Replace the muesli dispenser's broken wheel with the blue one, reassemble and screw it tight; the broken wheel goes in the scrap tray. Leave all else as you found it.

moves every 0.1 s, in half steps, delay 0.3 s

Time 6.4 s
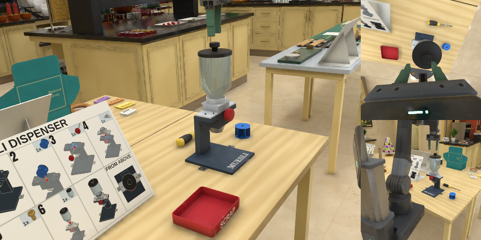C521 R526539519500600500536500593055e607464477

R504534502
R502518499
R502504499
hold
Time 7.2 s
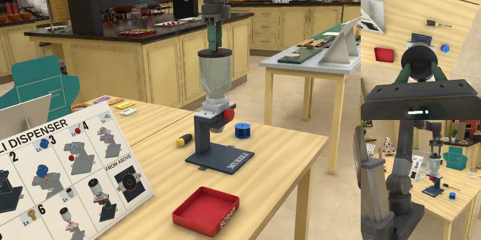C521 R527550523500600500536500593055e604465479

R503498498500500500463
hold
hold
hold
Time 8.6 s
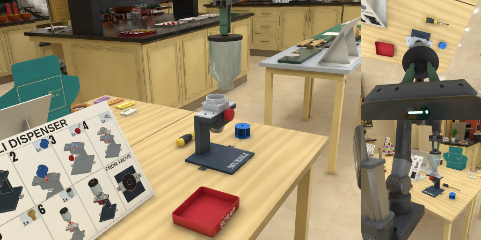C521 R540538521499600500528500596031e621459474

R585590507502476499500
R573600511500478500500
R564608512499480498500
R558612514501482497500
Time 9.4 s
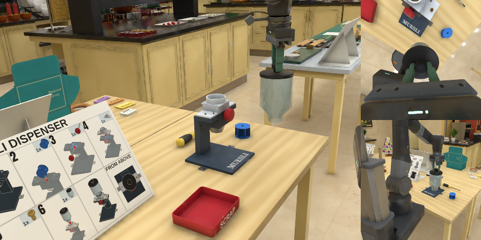C521 R577575524500600500494500600031e627458476

R526560502
R514538500502498499524
R504518499
hold
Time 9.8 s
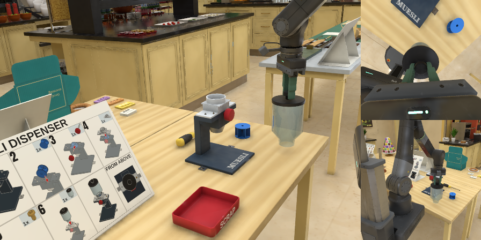C521 R586597527500600500486500599031e616462485

hold
hold
hold
hold
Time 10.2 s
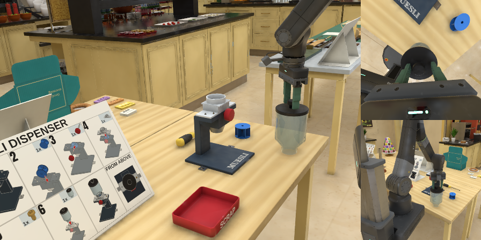C521 R587600527500600501485499599055e615462487

hold
R500500500
hold
hold
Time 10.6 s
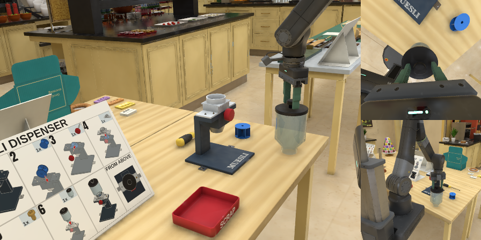C521 R587600527500600501485499599055e615462487

hold
R501480497
R499460498
R489452505500498500500
R474456515503494498497
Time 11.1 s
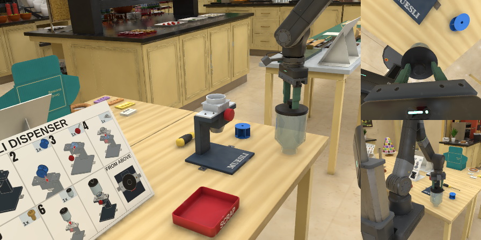C521 R587600527500600500485500599055e616462486

R443458529507490495500
R414456541509486492500
R397462548510482490500
R391470550512480492500
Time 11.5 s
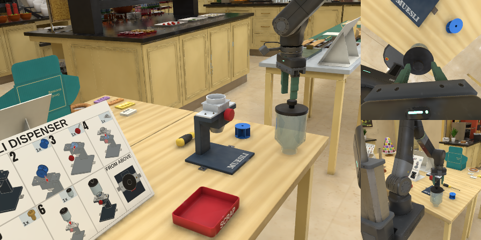C521 R583590529501600502482498598055e619460482

R387478548513480491500
R385486547512480489500
R382496544513480487500
R384504543513478487500
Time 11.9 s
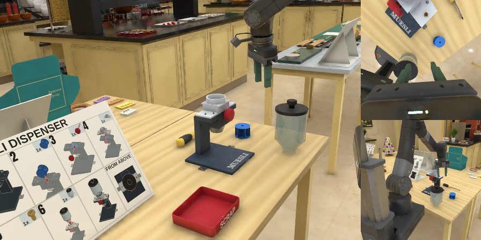C521 R560582540507599511469492595052e606465486

R385514537513478487500
R387524533514478485500
R390538527513476484500
R393550520512474482500
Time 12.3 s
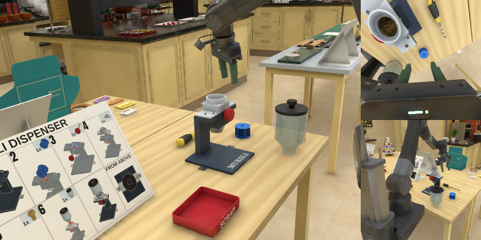C521 R534582549515597521453488587052e585478491

R400564513514474481500
R410576503514474478500
R428590491513474477500
R446600481511474478500
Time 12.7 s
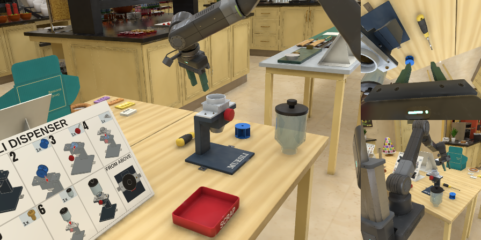C521 R510591555523591533436488576052e564498494

R468596474508478480500
R487584470506482484500
R499560477505488489500
R503536483503492493500
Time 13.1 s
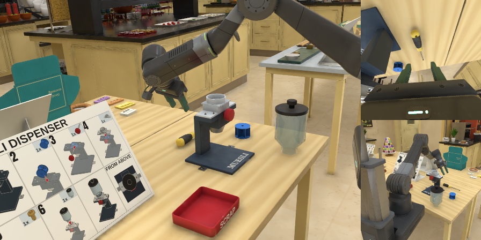C521 R495611552531583546422495562052e548521490

R503516493
hold
hold
R502498499
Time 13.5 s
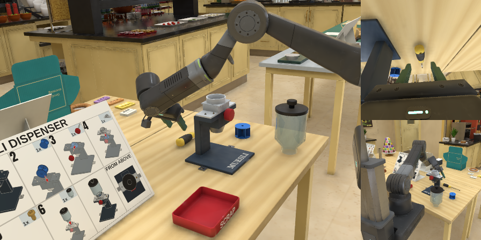C521 R494623548534579551417500555052e545527488

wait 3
R499518506
R498540511
R510558518502500499500
R523562523
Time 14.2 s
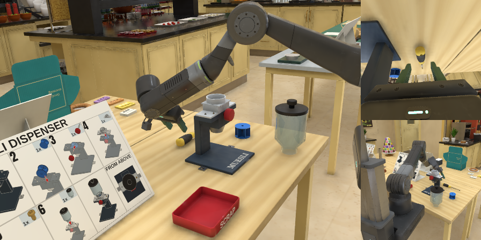C521 R494624548534579551417500555052e545529488

R524550525
R516532520
R508514509
R504504502
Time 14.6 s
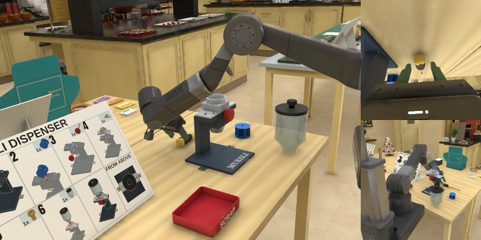C521 R496636552534578552417500555052e543536491

hold
R503498501500500500460
R503498501500500500460
R502498499500500500460
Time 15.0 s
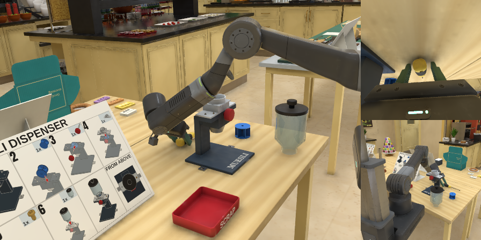C521 R497639554534578552417500555052e543538492

hold
hold
R501498502500500500467
hold
hold
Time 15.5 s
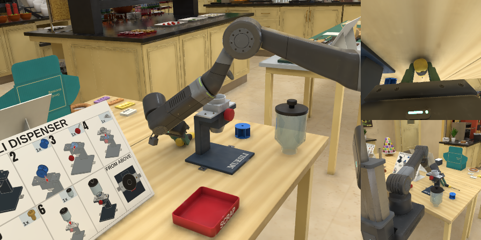C521 R497639554534578552417500555033e543537492

R502498499
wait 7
R504498499
hold
hold
hold
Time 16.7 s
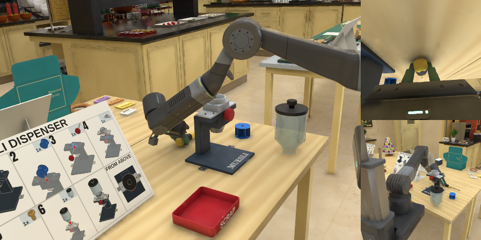C521 R497639554534578552417500555033e543537492

R501486502502504503500
R502472506506510508500
R501462516515530521500
R501458526525552534500
R500452536532564543500
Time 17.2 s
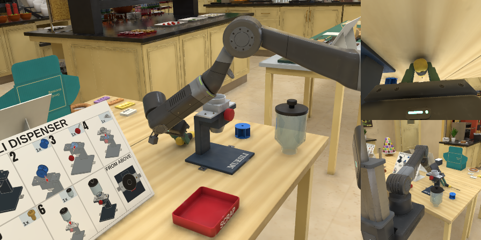C521 R498637554534579552419496558033e544535493

R500446539537570550500
R504440541540572552500
R505436543540572552500
R506432544542570554500
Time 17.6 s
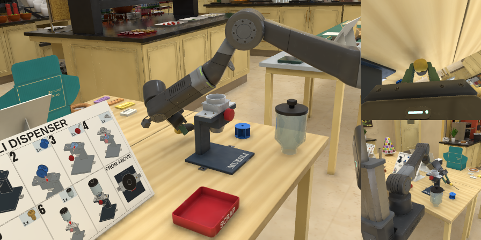C521 R497627562533577554459460582033e546531496

R506426544543568556500
R508424543543564556500
R508426543546562556500
R507436539546560561500
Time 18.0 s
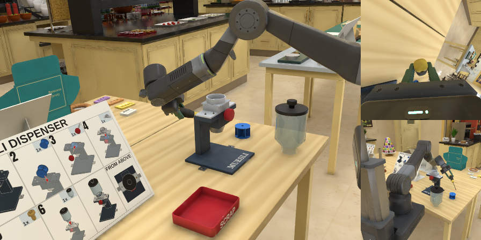C521 R498612571532573560525432569033e550524499

R506448534546560563500
R504462531545560566500
R502474528543560567500
R500484524537554565500
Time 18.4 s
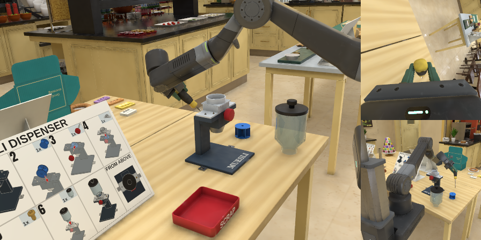C521 R499598580530566569578441522033e553519501

R499490520532546558500
R500498514523534545500
R501506509515522529500
R502516503507512514500
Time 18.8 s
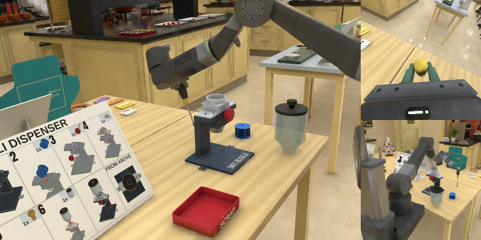C521 R499595586529560574595485474033e553519503

R501524497
R496518483
R488510465
R478516440498500501500
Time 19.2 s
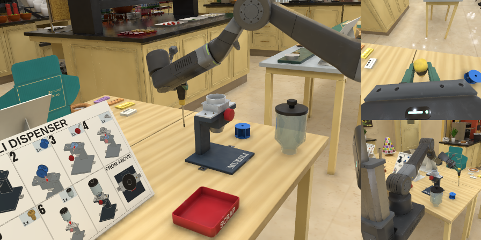C521 R499598587530559575593500464033e552522504

R471530423496500501500
R471546415
R474556419493500500500
R477556431
